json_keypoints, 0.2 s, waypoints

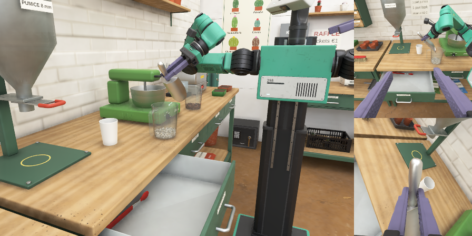R 337 -428 1149, 47 -64 -61, -52 -76 39, 16. L 383 80 1289, 7 -93 -35, -100 -8 3, 80. Camera 1154 -49 1246, -89 -37 -28, -38 92 0
{"right": {"points": [281.3, -350.8, 1222.3, 346.6, -414.1, 1142.0, 328.0, -441.1, 1156.0]}, "left": {"points": [374.4, 191.7, 1331.6, 332.9, 75.4, 1290.8, 432.5, 83.9, 1288.0]}}

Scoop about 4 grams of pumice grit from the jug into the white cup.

{"right": {"points": [273.7, -364.5, 1225.5, 326.6, -444.7, 1152.9, 313.5, -457.8, 1160.6]}, "left": {"points": [373.9, 191.7, 1331.8, 332.4, 75.5, 1291.0, 432.0, 83.9, 1288.3]}}
